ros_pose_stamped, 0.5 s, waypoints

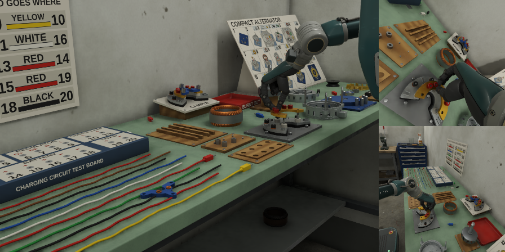R 509 -295 66, 0 -10 -99, 99 14 -1, 4, tips 17 39 123, 22 52 121, 8 63 126, -11 43 56, -22 42 50. Base. Camera -178 815 368, 66 -71 -27, -74 -67 -4
pose: {position: {x: 0.5092, y: -0.2950, z: 0.0655}, orientation: {x: 0.653, y: 0.756, z: -0.038, w: 0.033}}
gripper: {position: 0.0038}
thumb: {thumb_x: 0.0168, thumb_y: 0.0387, thumb_z: 0.1227}
index: {index_x: 0.0222, index_y: 0.0518, index_z: 0.1214}
middle: {middle_x: 0.0078, middle_y: 0.0634, middle_z: 0.1255}
ring: {ring_x: -0.0106, ring_y: 0.0432, ring_z: 0.0557}
little: {little_x: -0.0223, little_y: 0.0419, little_z: 0.0504}
base: {forward: 0.0000, left: 0.0000, turn_left: 0.000}

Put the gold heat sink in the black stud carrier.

pose: {position: {x: 0.5094, y: -0.2948, z: 0.0583}, orientation: {x: 0.653, y: 0.756, z: -0.039, w: 0.033}}
gripper: {position: 0.0000}
thumb: {thumb_x: 0.0197, thumb_y: 0.0679, thumb_z: 0.1071}
index: {index_x: 0.0214, index_y: 0.0456, index_z: 0.1191}
middle: {middle_x: 0.0055, middle_y: 0.0455, middle_z: 0.1169}
ring: {ring_x: -0.0108, ring_y: 0.0434, ring_z: 0.0556}
little: {little_x: -0.0219, little_y: 0.0419, little_z: 0.0503}
base: {forward: -0.0001, left: 0.0000, turn_left: 0.000}
